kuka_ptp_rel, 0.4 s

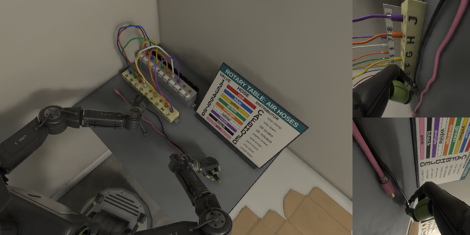R joints 86 58 -122 104 30 -92 72, 438 -465 24, -29 -67 -68, 92 -40 0, 2, tips 15 34 124, 16 58 126, 6 45 62, -10 43 56, -22 41 51. L joints 74 -2 -103 59 22 -74 42, 636 21 24, 31 66 -68, -91 42 0, 1, tips 21 -35 124, 16 -57 126, 7 -45 63, -10 -43 56, -22 -42 51. Torso joints 458. Base. Camera 204 -361 1034, 39 15 -91, 38 -92 1

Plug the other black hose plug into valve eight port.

R: GRIP(0.0)
L: PTP_REL {A1 -1.62, A2 0.62, A3 1.86, A4 -0.64, A5 -2.17, A6 0.60, A7 -1.05}
L: GRIP(0.0)
L: SET_thumb({thumb_x -0.2, thumb_y 0.4, thumb_z 1.0})
L: SET_index({index_x 0.7, index_y 1.6, index_z -0.5})
